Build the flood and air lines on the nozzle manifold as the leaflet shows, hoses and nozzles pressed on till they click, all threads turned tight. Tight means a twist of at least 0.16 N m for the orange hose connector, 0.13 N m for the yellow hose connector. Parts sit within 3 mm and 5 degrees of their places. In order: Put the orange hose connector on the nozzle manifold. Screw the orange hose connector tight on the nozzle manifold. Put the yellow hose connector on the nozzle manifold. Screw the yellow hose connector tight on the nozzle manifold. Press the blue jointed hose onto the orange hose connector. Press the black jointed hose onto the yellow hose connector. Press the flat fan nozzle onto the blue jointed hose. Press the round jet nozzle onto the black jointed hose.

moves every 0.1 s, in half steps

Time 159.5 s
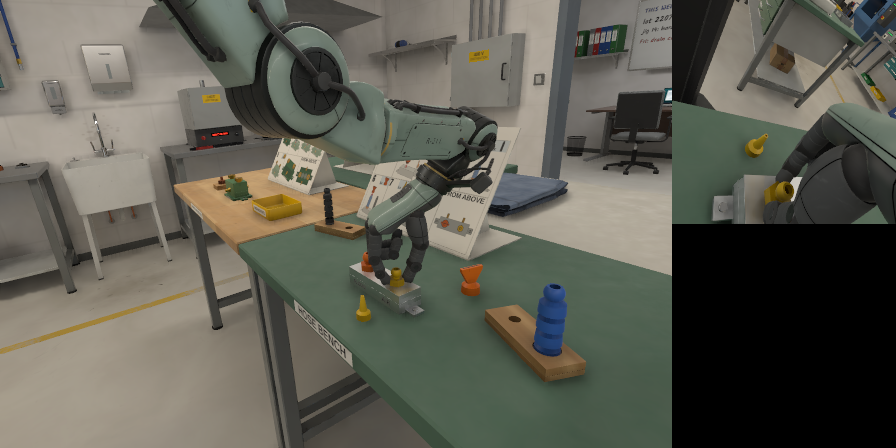C520 R522580393500600499400500505007t520537648i521575650m508552586r487548577e489501343

R501500498500570500500t502523492m500500496r500500496
R501500498500584500500m500500496
R500500500501592498500t503522493m500500496r500500497
R500500500501594498500m500500496r500501497
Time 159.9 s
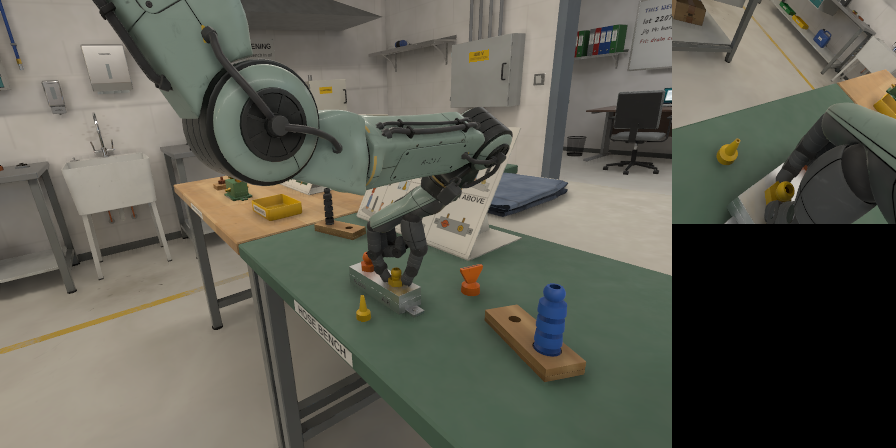C520 R522580393500600499421501561007t519537648i521575650m508552581r487548573e479510331

R501500498501592498500
R501500498501588498500m500500497r500501497
R501500498501582498500
R501500498502576496500m500501498r500501498
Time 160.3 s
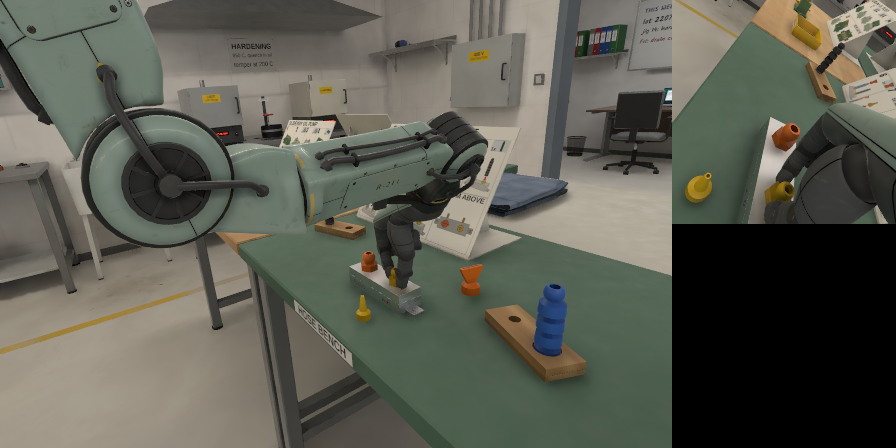C520 R521580393499600499477501597007t519537648i521575650m509553578r487549570e462516318

R501500498502572496500
R501500498501566498500m500501498r500502499
R501500498499560497500
R501500498499554497500
